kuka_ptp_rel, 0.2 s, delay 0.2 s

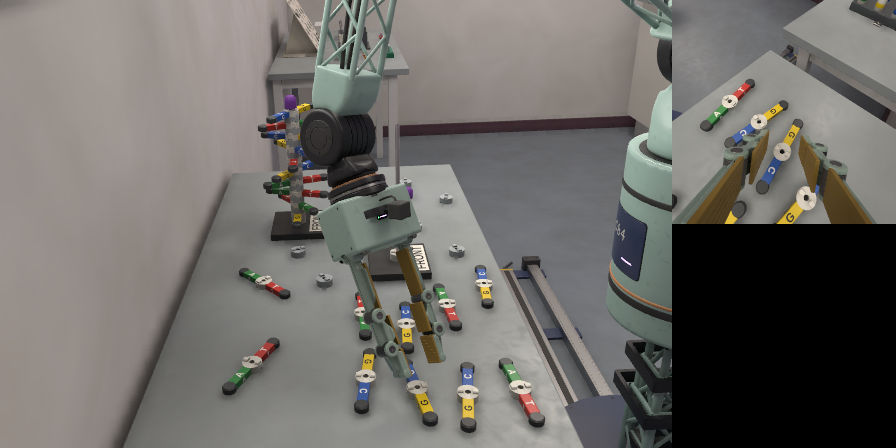R joints -16 50 118 57 38 20, 578 335 68, -29 46 -84, 85 53 0, 50. Torso joints 149. Camera 678 1141 645, 1 -91 -41, -100 1 -4

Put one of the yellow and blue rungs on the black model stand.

PTP_REL {A1 -0.01, A2 0.67, A3 -0.15, A4 0.52, A5 -0.26, A6 -0.66}
